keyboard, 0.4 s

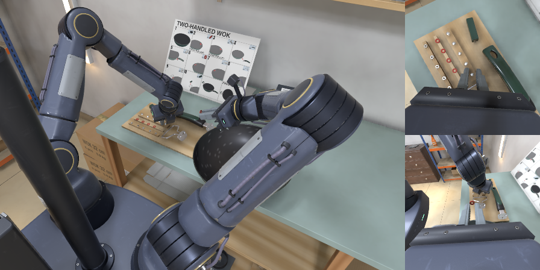R 9 546 698, -74 49 45, 52 0 85, 10. L -145 711 867, -20 87 44, 92 0 40, 16. Base. Camera 746, 0 67 74, 100 0 0

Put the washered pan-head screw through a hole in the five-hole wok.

R> x2 L> a1 f3 x4
